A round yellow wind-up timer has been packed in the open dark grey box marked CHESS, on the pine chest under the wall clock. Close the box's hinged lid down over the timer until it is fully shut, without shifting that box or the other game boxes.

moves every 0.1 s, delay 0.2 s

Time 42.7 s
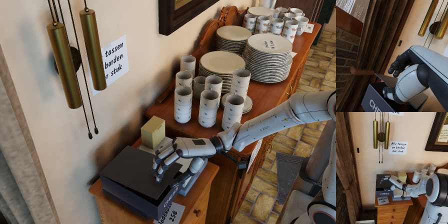C540 R494701397439570463426432495043t521534676i530599678m506599678r482600673l461602655e603603377

R504510497
R504511497
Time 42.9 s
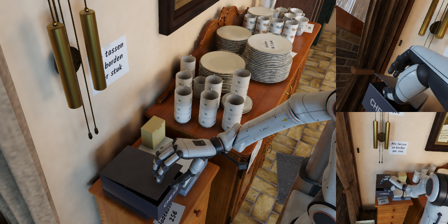C540 R495703397439570463426433495043t521534676i530599678m506599678r482600673l461602655e603603378

R504510497
R503508497
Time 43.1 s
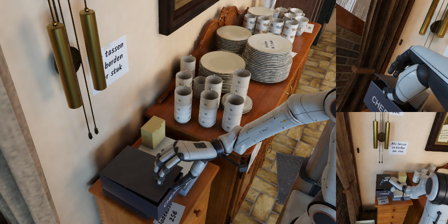C540 R496705397439570463426432495043t521534676i530599678m506599678r482600673l461602655e602603379

R502506498
R501504499
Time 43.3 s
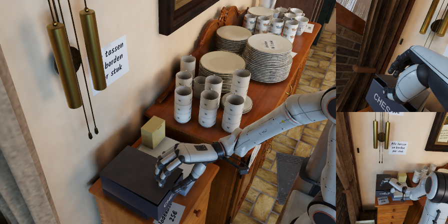C540 R496707396439570463427432495043t521534676i530599678m506599678r482600673l461602655e601604380

R500503499
R500504499
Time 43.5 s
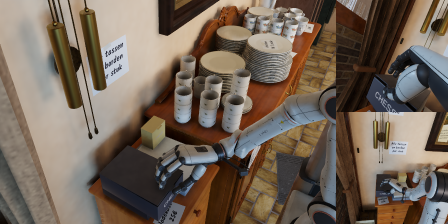C540 R497709396439570463427432495043t521534676i530599678m506599678r482600673l461602655e600604381

R500504499
R501503499
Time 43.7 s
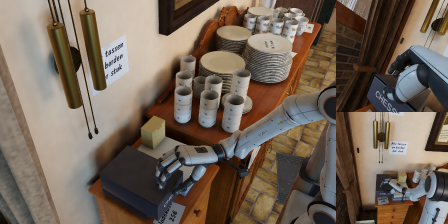C540 R497709396439570463427432495043t521534676i530599678m506599678r482600673l461602655e600604381

R501503499
R500503499
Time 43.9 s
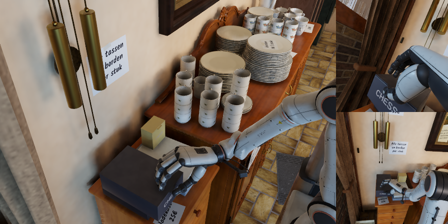C540 R497710396439570463426432495043t521534676i530599678m506599678r482600673l461602655e599605382

hold
hold
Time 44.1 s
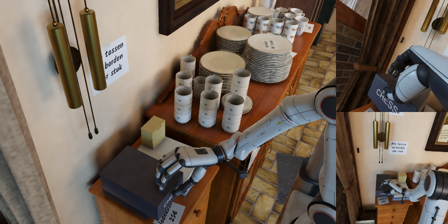C540 R497711396439570463426432495043t521534676i530599678m506599678r482600673l461602655e598605383

hold
R505499497t500494500i500506500m500506500r500506500l500507500
R510496495t500488500i500512500m500512500r500512500l500512500
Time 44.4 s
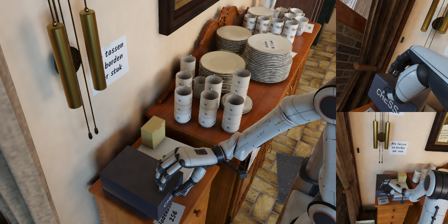C540 R497711396439570463426432495043t521534676i530599678m506599678r482600673l461602655e598605383

R515487493500499500500t500484500i500516500m500516500r500515500l501515500
R519479492500498499500t500483500i500517500m500517500r500517500l500516500
